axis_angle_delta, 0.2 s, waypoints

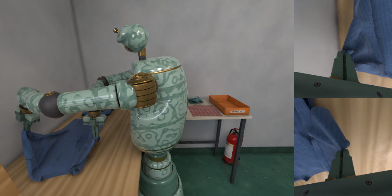R 350 38 919, 5 9 -99, -100 -5 -6, 3. L 700 72 1000, 44 -12 -89, -84 30 -46, 4. Base. Camera 34 728 1357, 2 -95 -31, -100 -1 -4

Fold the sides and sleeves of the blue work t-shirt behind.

right position: -0.2 -0.1 0.7; rotation: 0.00 0.07 1.00 0.5; gripper: 0.5
left position: 0.0 0.0 0.0; gripper: 0.5
base: 0.0 0.0 0.0
